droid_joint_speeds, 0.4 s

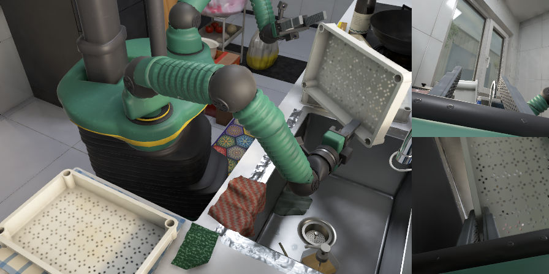R joints 36 65 24 94 89 72 -71, 623 -108 274, 51 86 7, -7 -4 100, 11. L joints 66 54 49 132 91 85 4, 469 123 477, 46 -70 54, -83 -56 -2, 70. Torso joints 490. Base. Camera 391 -960 901, -16 74 -65, 98 21 0

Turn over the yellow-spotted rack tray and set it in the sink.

[0.00, -0.55, -0.07, 0.49, 0.15, -0.46, 0.28, 1.00, 0.13, -0.66, 0.05, 0.09, -0.03, -0.32, 0.33, 0.55, 0.000, 0.000, 0.000, 0.000]
